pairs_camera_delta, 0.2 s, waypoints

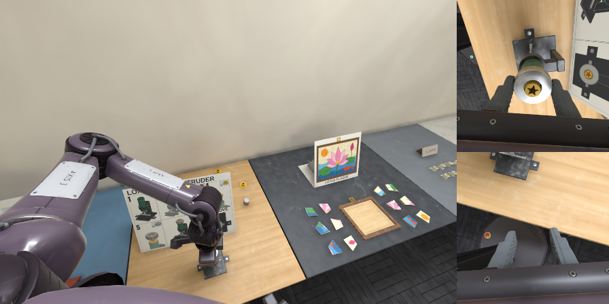R 94 465 493, -28 35 90, 81 -42 41, 46. L -61 345 579, 0 70 71, -6 -71 70, 50. Base. Head 14 45. Camera 822, 0 -71 -71

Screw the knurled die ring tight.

R: position x=+0 y=+0 z=+0 | L: position x=+0 y=+0 z=-1 rotation rx=+0.0 ry=+18.3 rz=+18.4 grip=-10 | base forward=+0 left=+0 turn_left=+0.0 | head pan=+0.1 tilt=+0.1
